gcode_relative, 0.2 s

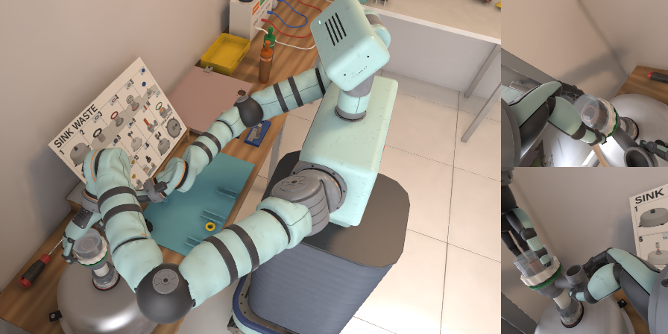R 467 342 1007, 0 91 -42, 100 0 0, 24, tips 13 17 105, 18 53 105, 4 55 105. L 465 421 1062, 0 0 -100, -22 -98 0, 69, tips 13 1 104, 20 -80 106, 5 -81 106. Base. Camera 30 681 1839, 19 -61 -77, -93 -37 6

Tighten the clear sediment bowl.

T1 G91 G1 X0.0 Y0.0 Z0.0 A0.0 B0.0 C0.0 S9.1
T2 G91 G1 X0.0 Y0.0 Z0.0 A0.0 B0.0 C0.0 S61.6
T2 M100 (thumb) 0.1 -2.5 0.1
T2 M100 (index) 0.4 1.1 0.0
T2 M100 (middle) 0.0 1.0 0.0
